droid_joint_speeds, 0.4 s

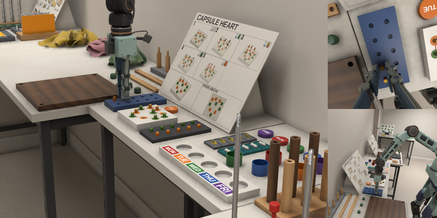R joints -1 58 17 87 -24 38 33, 575 114 42, 1 0 -100, -8 -100 0, 16. Torso joints 437. Base. Camera -197 -1340 535, 51 80 -32, 84 -54 0

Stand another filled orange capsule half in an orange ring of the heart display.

[0.00, 0.00, 0.00, -0.01, 0.00, 0.01, 0.00, 1.00, 0.000, 0.000, 0.000, 0.000]
